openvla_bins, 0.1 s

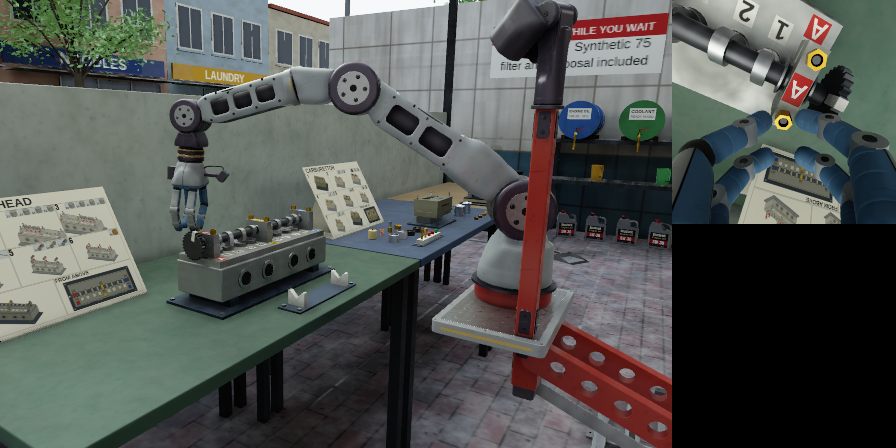R -347 1 1183, -8 97 21, -9 20 -98, 19, tips 18 -17 147, 18 18 147, -18 17 147, -18 -17 146. Base. Camera 441, 2 -98 -20

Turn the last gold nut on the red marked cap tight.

128 128 127 128 116 125 22 128 130 128 128 126 128 128 126 128 128 130 128 128 128 128
